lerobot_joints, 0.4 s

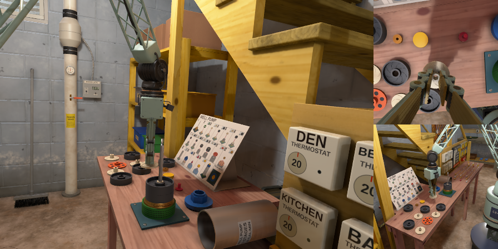R joints 55 27 117 0 35 49, 410 -535 106, 1 -1 -100, -97 24 -1, 16. Torso joints 15. Camera -472 -287 386, 90 -41 -15, -40 -91 7
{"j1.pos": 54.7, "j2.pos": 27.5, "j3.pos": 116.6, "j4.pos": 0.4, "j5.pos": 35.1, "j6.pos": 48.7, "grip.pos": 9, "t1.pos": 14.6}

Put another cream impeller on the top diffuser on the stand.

{"j1.pos": 59.6, "j2.pos": 20.3, "j3.pos": 118.4, "j4.pos": 0.1, "j5.pos": 41.3, "j6.pos": 39.0, "grip.pos": 5, "t1.pos": 14.5}
